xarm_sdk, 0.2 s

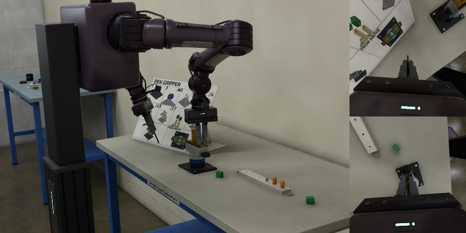R 374 -65 115, 0 0 -100, -97 25 0, 9. L 321 235 110, 25 -23 -94, -65 -76 1, 5. Base. Camera -551 -1636 621, 45 86 -22, 88 -47 -5
right.set_servo_cartesian([374.3, -65.4, 114.8, -179.9, 0.0, -104.4])
right.set_gripper_position(66)
left.set_servo_cartesian([320.5, 235.3, 109.8, 179.4, -20.1, -40.6])
left.set_gripper_position(36)
base.move(0.0, 0.0, 0.0)

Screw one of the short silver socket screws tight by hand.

right.set_servo_cartesian([372.6, -64.5, 115.3, -179.9, -0.1, -125.6])
right.set_gripper_position(0)
left.set_servo_cartesian([320.7, 235.3, 109.8, 179.5, -20.1, -40.6])
left.set_gripper_position(3)
base.move(-0.1, -0.1, 0.0)
